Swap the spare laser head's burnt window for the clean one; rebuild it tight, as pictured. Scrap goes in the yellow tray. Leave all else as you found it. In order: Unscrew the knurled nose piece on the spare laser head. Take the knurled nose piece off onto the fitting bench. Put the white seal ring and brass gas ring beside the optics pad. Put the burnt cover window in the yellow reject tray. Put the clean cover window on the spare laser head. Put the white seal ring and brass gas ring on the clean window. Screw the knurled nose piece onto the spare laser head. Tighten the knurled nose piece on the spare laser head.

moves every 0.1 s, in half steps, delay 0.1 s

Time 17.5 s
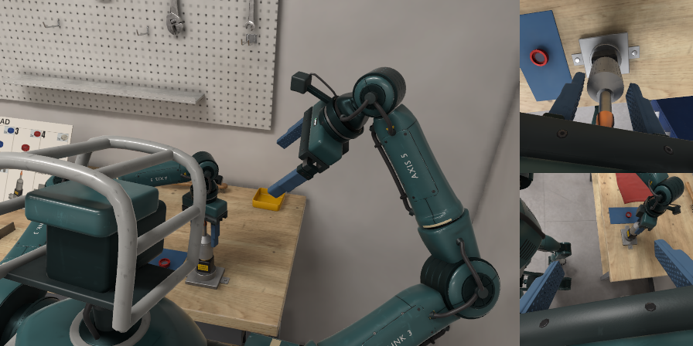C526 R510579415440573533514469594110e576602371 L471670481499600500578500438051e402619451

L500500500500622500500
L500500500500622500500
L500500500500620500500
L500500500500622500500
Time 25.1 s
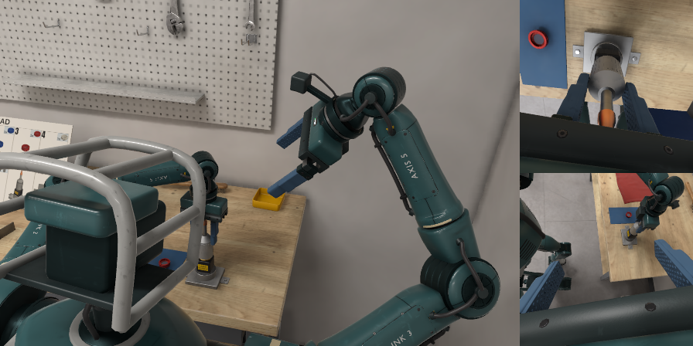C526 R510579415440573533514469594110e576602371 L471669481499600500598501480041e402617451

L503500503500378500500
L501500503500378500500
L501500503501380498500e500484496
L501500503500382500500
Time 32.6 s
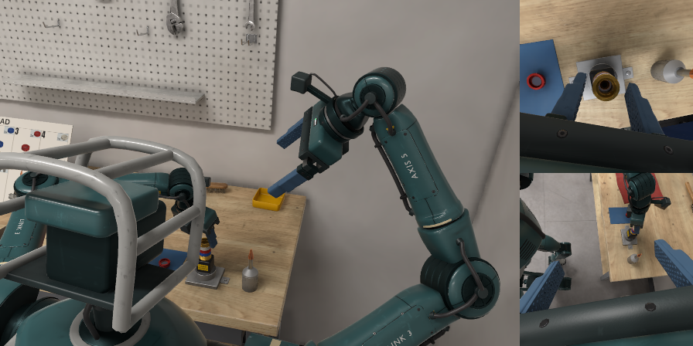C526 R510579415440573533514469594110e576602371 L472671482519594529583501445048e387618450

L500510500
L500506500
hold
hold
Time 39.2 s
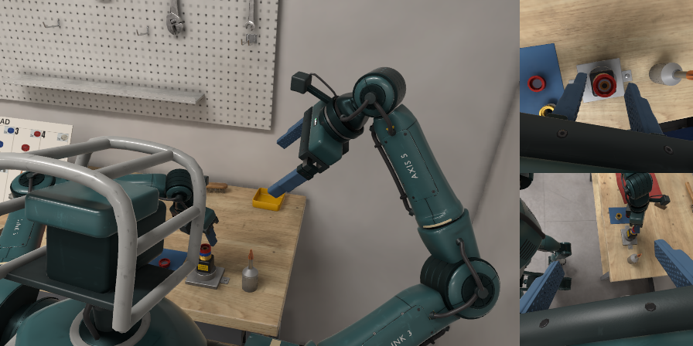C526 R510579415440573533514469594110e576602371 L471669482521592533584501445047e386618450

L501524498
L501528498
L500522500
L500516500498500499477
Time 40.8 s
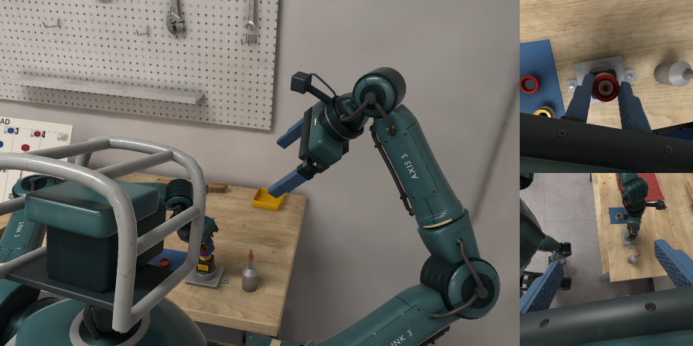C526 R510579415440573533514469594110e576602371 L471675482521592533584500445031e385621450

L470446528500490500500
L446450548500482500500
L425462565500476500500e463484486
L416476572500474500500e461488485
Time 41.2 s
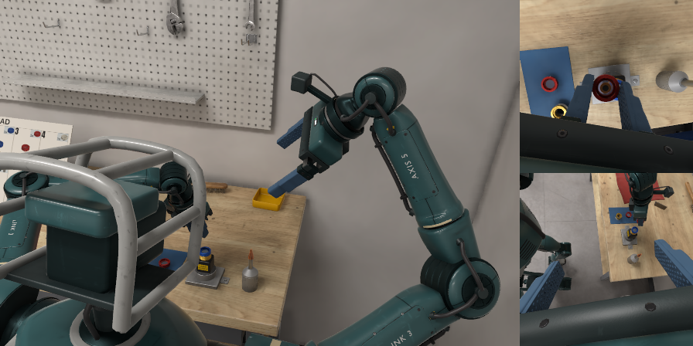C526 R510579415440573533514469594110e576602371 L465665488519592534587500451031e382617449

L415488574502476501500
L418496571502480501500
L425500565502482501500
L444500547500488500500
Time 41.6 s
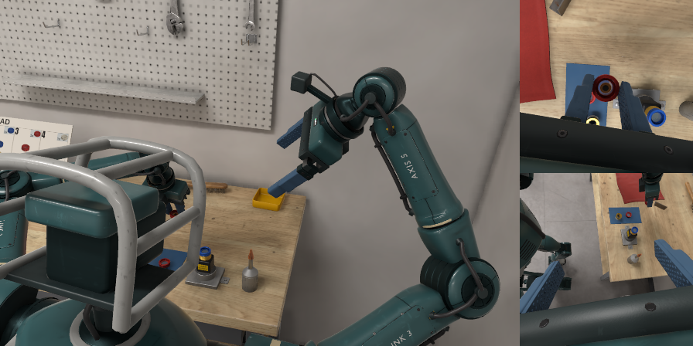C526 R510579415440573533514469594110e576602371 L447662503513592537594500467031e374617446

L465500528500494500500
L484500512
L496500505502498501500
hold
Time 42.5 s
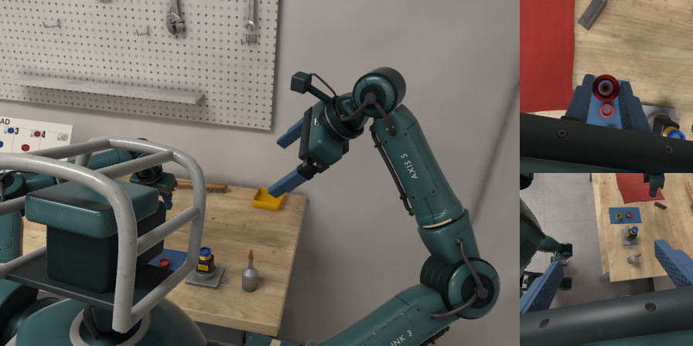C526 R510579415440573533514469594110e576602371 L439662511510592539596501473031e372618445

B513496472
B521494457
B527493445
B531491436
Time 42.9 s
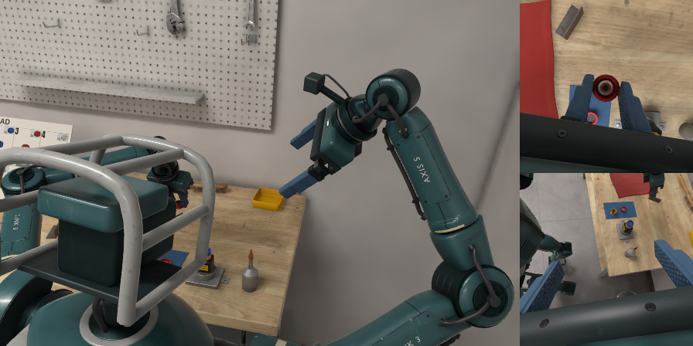C526 R518579414443573538521469593110e581602366 L453662515513592538594501466031e382618455

B534490431
B535489427
B535489426
B533490429
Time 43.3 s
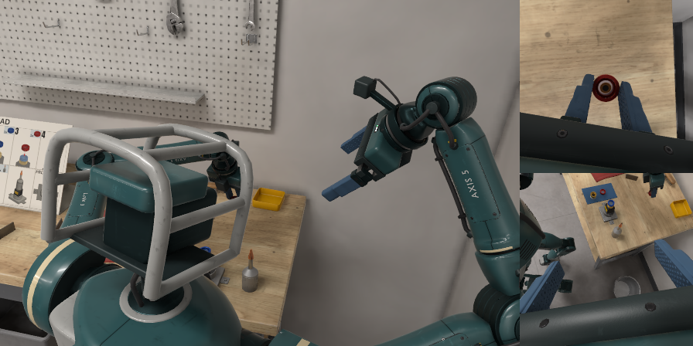C526 R538579412451573548539469586110e590602352 L496662524520592534585501448031e414618480

B531491436
B526493446
B520494457
B514496471
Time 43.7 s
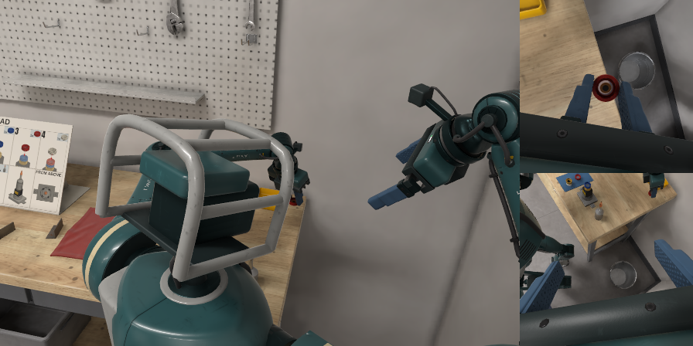C526 R558579406462573557555469577110e596602337 L537662524526592530574501433031e448618496

B507498486
hold
hold
hold
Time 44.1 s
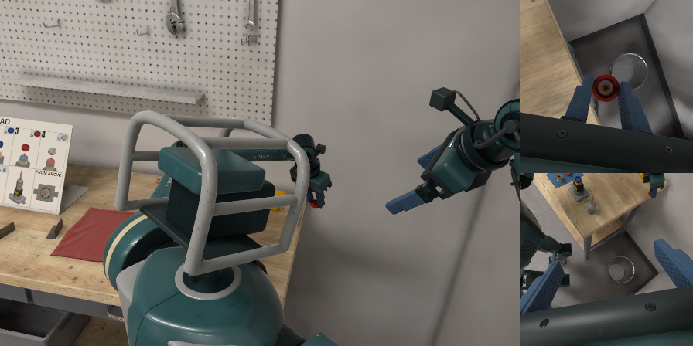C526 R563579404465573559559469574110e598602332 L549662522528592528570501429031e458618499

hold
hold
hold
L495504511500498500500
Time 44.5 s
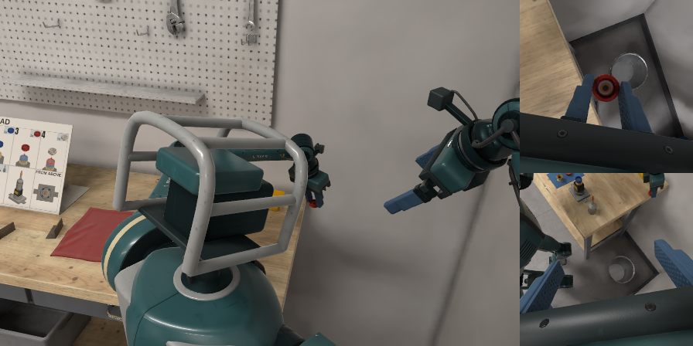C526 R562579404465573559559469574110e597602332 L548662522528592528570501429031e458618499

L489510526498494499500
L478518549498490499500
L470524568500488500500
L463530584500486500500
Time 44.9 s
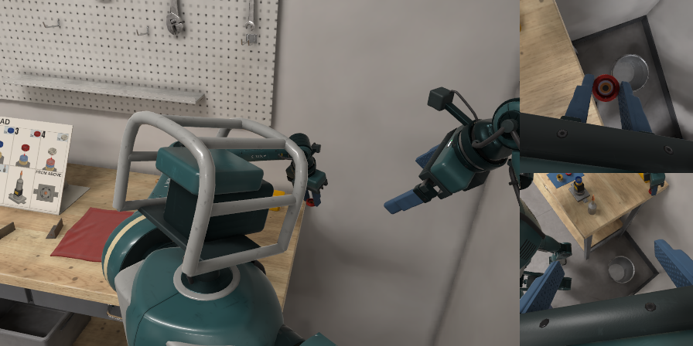C526 R562579403465573559559469574110e597602332 L546664528527592529573500431031e457619500

L459532591500484500500
L459534593500484500500
L459534593503484499500
L459534593503482499500
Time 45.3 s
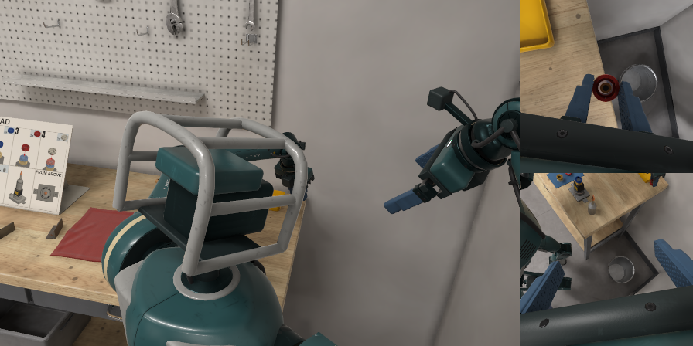C526 R562579404465573559559469574110e597602332 L538671547524592531580500440031e455624501

L457534592502482501500
L454536589502482501500
L452536584502482501500
L452534579500484500500
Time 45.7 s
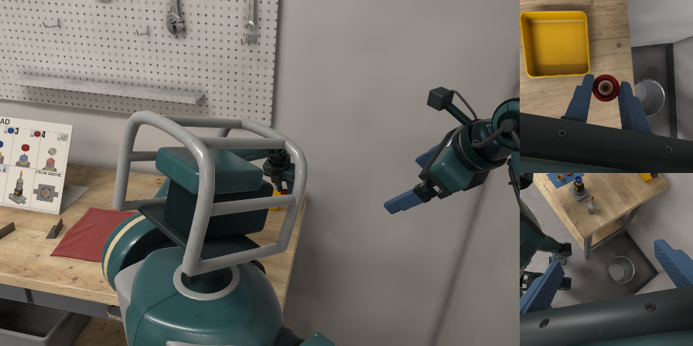C526 R562579404465573559559469574110e597602332 L528678566519592534587500451031e458628501

L455532567501488498500
L464526547503492499500
L477516527502496501500
L490504513
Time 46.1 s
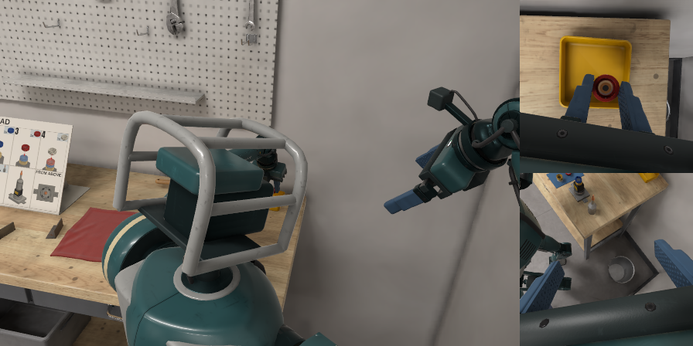C526 R562579404465573559559469574110e597602332 L519685580516592536591500459031e465633500

L498500504
hold
hold
L497510501
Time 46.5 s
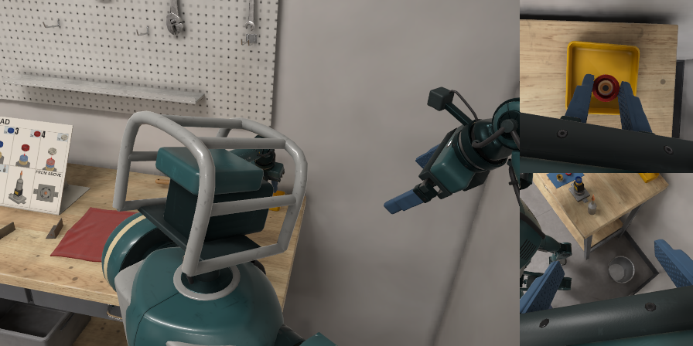C526 R562579404465573559559469574110e597602332 L517686582516592536591500459031e467634499

L495520502
L496534500
L498542499
L502540501
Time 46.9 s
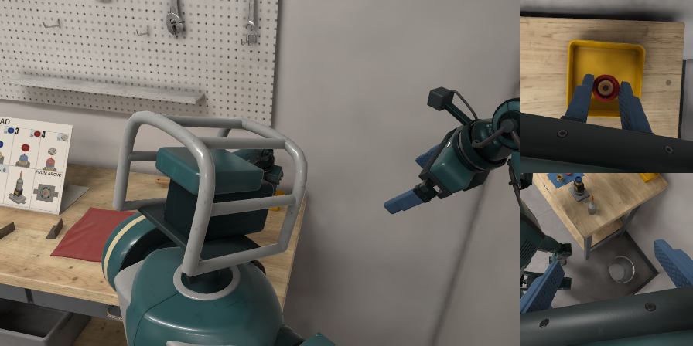C526 R562579404465573559559469574110e597602332 L516690582516592536591500459031e466636499

L502530501
L500518500
L500510500
L499504502
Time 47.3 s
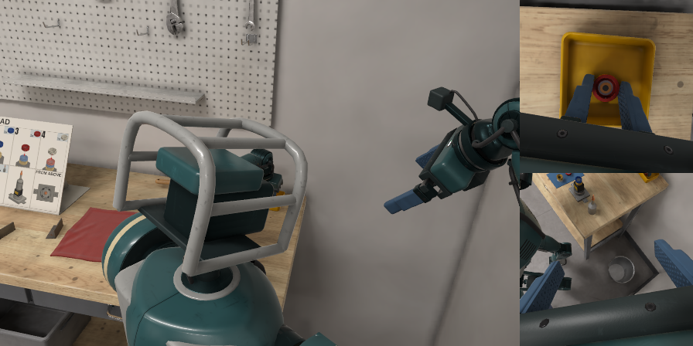C526 R562579404465573559559469574110e597602332 L517697582516592536591500459031e467639499

L500502500
hold
hold
L500500500500500500510
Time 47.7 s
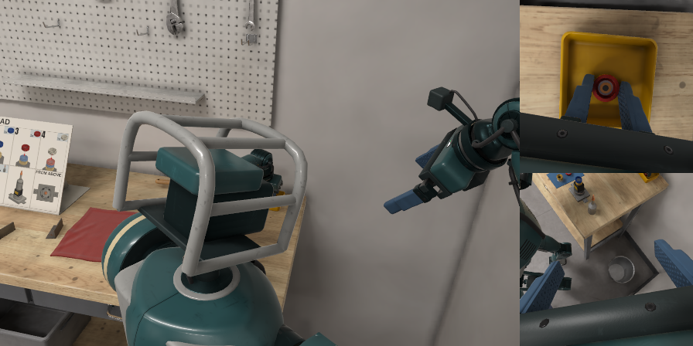C526 R562579404465573559559469574110e597602332 L517697582516592536591500459031e468639499

L500500500500500500509
hold
hold
L500498500
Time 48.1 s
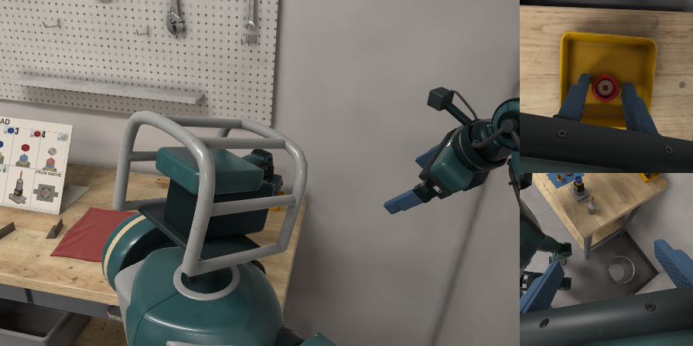C526 R562579404465573559559469574110e597602332 L517697582516592536591501459040e468639499

L500486500
L500472500
L502456495
L510448487500502500520
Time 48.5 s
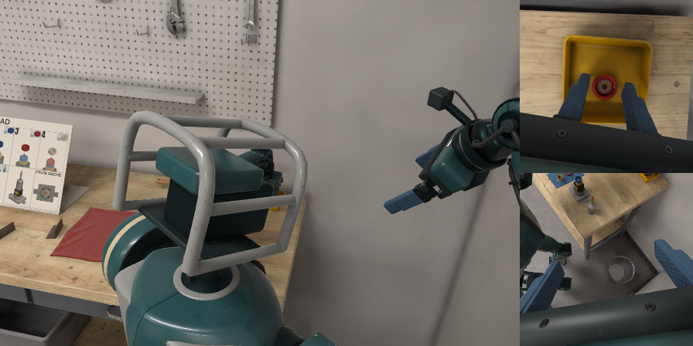C526 R562579404465573559559469574110e597602332 L517693582516592536591501459040e467638499

L531444465500506500500
L549444443500510500500
L556450424498512499500e470464504
L553458416497514501500e475466502
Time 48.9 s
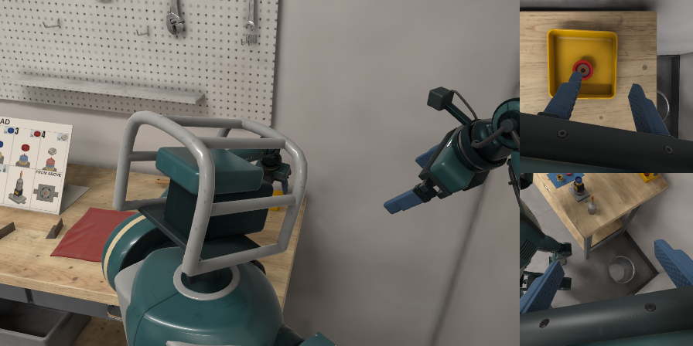C526 R562579404465573559559469574110e597602332 L524681573518592536589501455060e461631500

L549464410499518502500
L548466407500518500500
L544466406498518499500
L544464406498518499500
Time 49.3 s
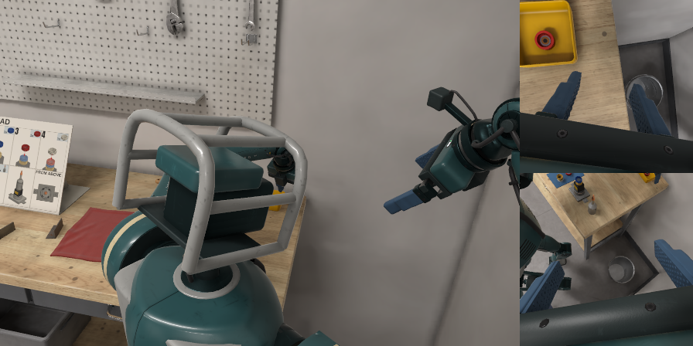C526 R562579404465573559559469574110e598601332 L534674554521592534583501444060e456625501

L543466403498518499500
L542466405498518499500
L539468412499516502500
L536472420499514502500e514478493
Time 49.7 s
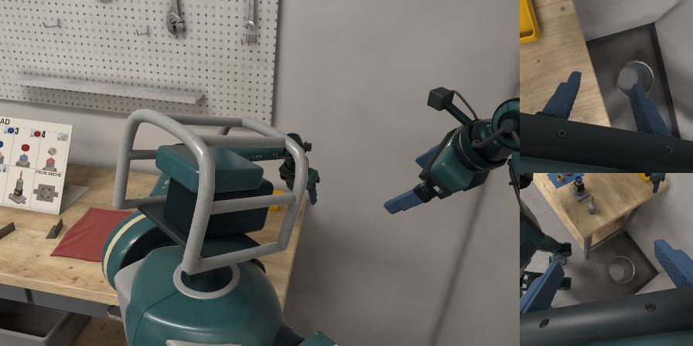C526 R562579404465573559559469574110e598602332 L543666534526592530575500434060e455622500

L526480442500510500500
L516486463500508500500
L509494484
hold
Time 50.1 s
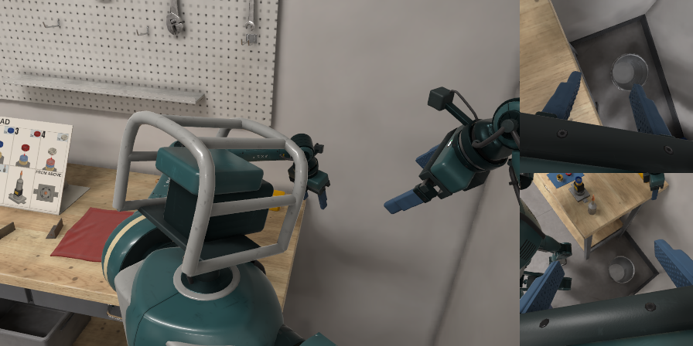C526 R562579404465573559559469574110e597602332 L548662523528592529570501429060e458618499

hold
hold
B499500501
B496501508
B490502521
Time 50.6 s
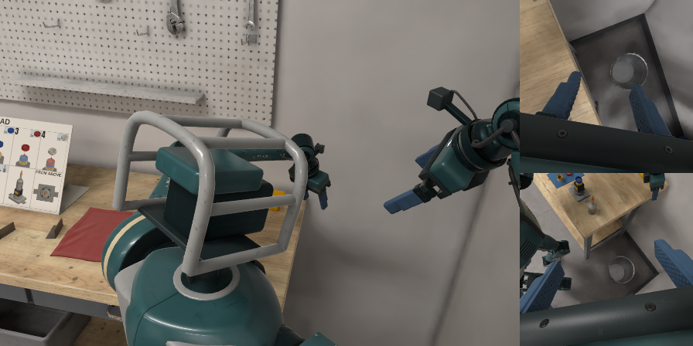C526 R562579404465573559559469574110e597602332 L548662523528592528570501429060e458618499

B482504535
B476505548
B470505560
B466505568
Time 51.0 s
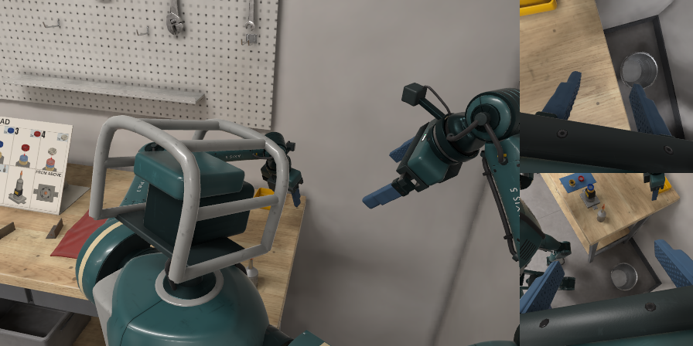C526 R551579409458573554550469581110e595602340 L523662525524592531578501438060e441618493

B464506572
B463507574
B464506572
L501500498 B467505568
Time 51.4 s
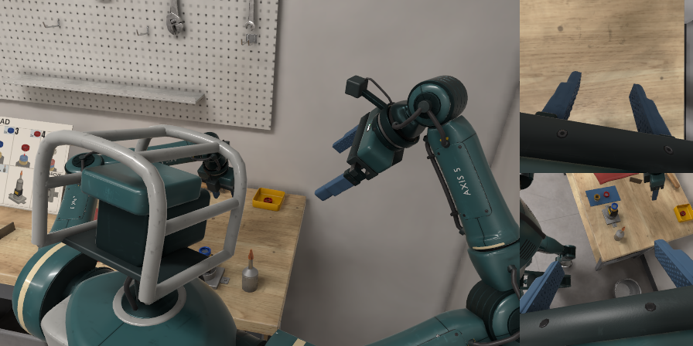C526 R529579414447573544532469590110e587602356 L477662522517592536590501456060e404618473

B471505559
B476504548
B483503535
B491502520
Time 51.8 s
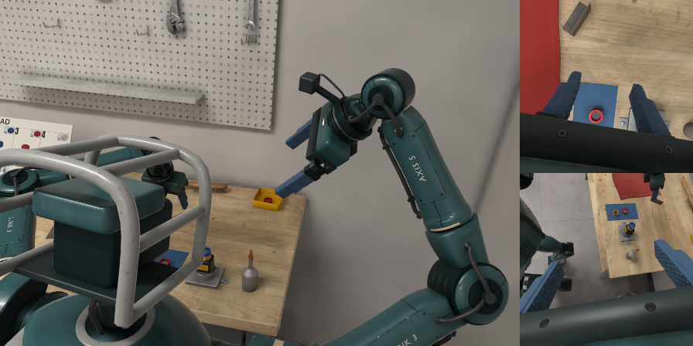C526 R512579414441573535516469594110e578602368 L443662512511592538596501471060e377618451

hold
hold
hold
hold
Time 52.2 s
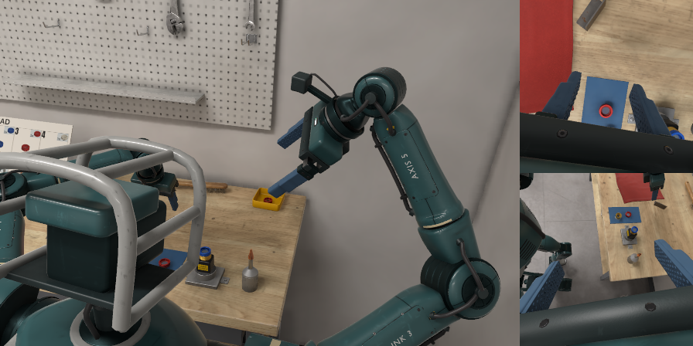C526 R511579415440573533515469594110e576602370 L439662511510592538596501473060e372618446

hold
hold
hold
L501510494
L502522486
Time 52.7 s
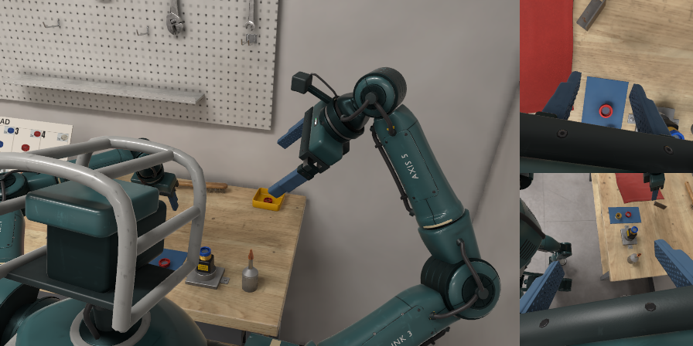C526 R511579415440573533515469594110e576602370 L439662511510592538596501473060e373618446

L503540473497502501500
L504558460496504500488
L504572451496506500500
L506578448495506502500
